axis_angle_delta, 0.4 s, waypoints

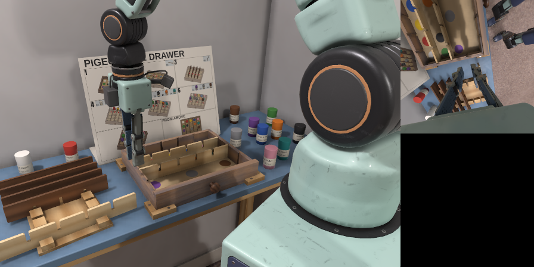R 470 -8 126, 0 0 -100, -96 29 0, 24. Camera -44 377 489, 57 -69 -44, -76 -65 2

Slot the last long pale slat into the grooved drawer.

position: 0.4 16.4 -2.0; rotation: 0.12 0.17 0.98 2.6; gripper: 2.3
